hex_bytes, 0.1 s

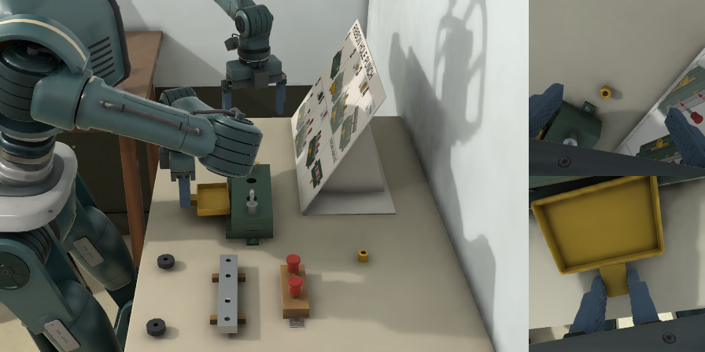R -161 836 1292, 0 100 1, 9 1 -100, 23. L -24 747 1499, -1 100 1, 93 0 37, 110. Base. Camera 1673, 0 52 85, 100 0 0

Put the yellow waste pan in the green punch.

8178067FE800800800D82800800800800800800000800800800
